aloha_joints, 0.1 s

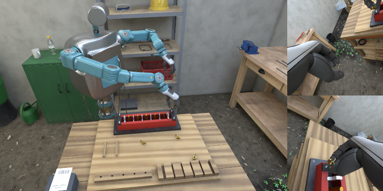R joints 87 -3 -104 54 59 -52 63, 611 44 979, 0 0 -100, 98 18 0, 10, tips 15 32 125, 21 58 125, 3 56 126. L joints 49 80 -51 131 52 -66 54, 421 331 1056, 0 0 -100, -100 0 0, 23, tips 15 -28 124, 22 -66 125, 5 -66 125. Torso joints 394. Base. Camera 1027 -831 1716, -49 67 -56, 82 58 -3
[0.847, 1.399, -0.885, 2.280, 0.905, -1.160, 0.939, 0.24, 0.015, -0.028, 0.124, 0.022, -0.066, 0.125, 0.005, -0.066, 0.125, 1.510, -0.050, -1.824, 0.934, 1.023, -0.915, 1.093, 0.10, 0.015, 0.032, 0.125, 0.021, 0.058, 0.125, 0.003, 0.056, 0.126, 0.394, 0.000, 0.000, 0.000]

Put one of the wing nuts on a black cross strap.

[0.847, 1.400, -0.885, 2.280, 0.906, -1.159, 0.939, 0.25, 0.015, -0.028, 0.125, 0.022, -0.066, 0.125, 0.005, -0.067, 0.125, 1.510, -0.061, -1.830, 0.924, 1.019, -0.924, 1.090, 0.00, 0.015, 0.038, 0.123, 0.021, 0.055, 0.124, 0.004, 0.053, 0.125, 0.394, 0.000, 0.000, 0.000]
